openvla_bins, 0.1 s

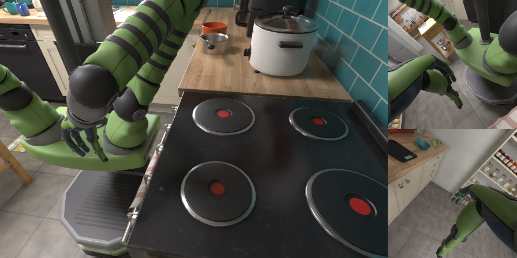R -499 127 144, 1 76 64, -15 64 -76, 118, tips 15 -28 141, 23 110 144, 6 110 144. L -267 65 555, 1 77 64, 93 23 -29, 51, tips 15 -8 146, 23 -74 144, 6 -73 144. Camera 1303, -1 -77 -64

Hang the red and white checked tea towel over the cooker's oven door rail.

128 128 128 128 128 128 255 128 128 128 128 128 128 128 128 128 128 128 128 128 128 128 110 128 128 128 128 128 128 128 128 128
